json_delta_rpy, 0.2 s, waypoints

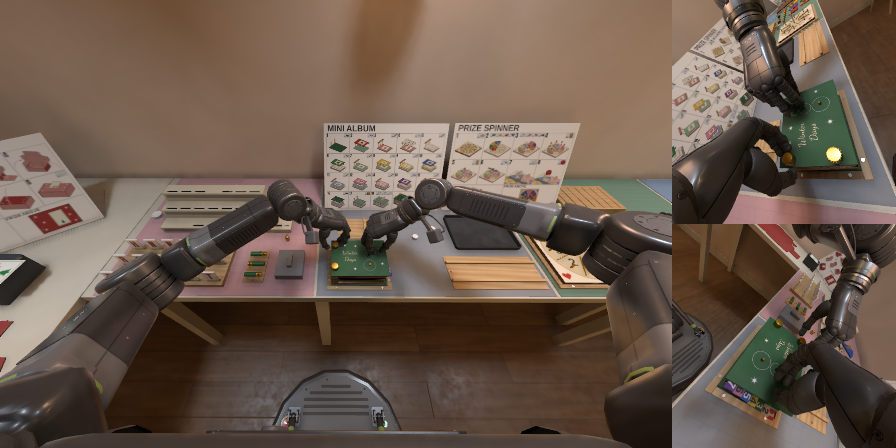R 455 -117 75, 1 0 -100, 0 100 0, 8, tips 15 35 124, 24 57 125, 6 59 125, -10 40 66, -22 39 59. L 473 7 78, -1 1 -100, -42 91 1, 26, tips 16 -27 124, 24 -68 126, 6 -68 125, -10 -40 61, -22 -40 56. Base. Head 0 47. Camera 84 0 603, 66 0 -75, 0 -100 0

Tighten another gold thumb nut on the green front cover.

{"right": {"position": {"x": -1.5, "y": -1.0, "z": -5.1}, "rotation": {"roll": 0.0, "pitch": 0.3, "yaw": 0.1}, "grip": 0.13, "thumb": {"thumb_x": 0.9, "thumb_y": -2.1, "thumb_z": 0.7}, "index": {"index_x": -0.3, "index_y": 2.2, "index_z": 0.3}, "middle": {"middle_x": 0.0, "middle_y": 0.2, "middle_z": 0.1}, "little": {"little_x": 0.4, "little_y": 0.1, "little_z": -0.1}}, "left": {"position": {"x": 0.9, "y": -2.5, "z": 0.0}, "rotation": {"roll": -0.5, "pitch": -0.4, "yaw": 5.0}, "thumb": {"thumb_x": -0.3, "thumb_y": 0.2, "thumb_z": 0.3}, "index": {"index_x": 0.0, "index_y": -0.3, "index_z": -0.6}, "middle": {"middle_x": 0.5, "middle_y": 0.0, "middle_z": 0.3}, "ring": {"ring_x": 0.0, "ring_y": -0.1, "ring_z": 3.7}, "little": {"little_x": -0.3, "little_y": -0.7, "little_z": 1.3}}, "base": {"forward": 0.0, "left": -0.1, "turn_left": 0.0}}
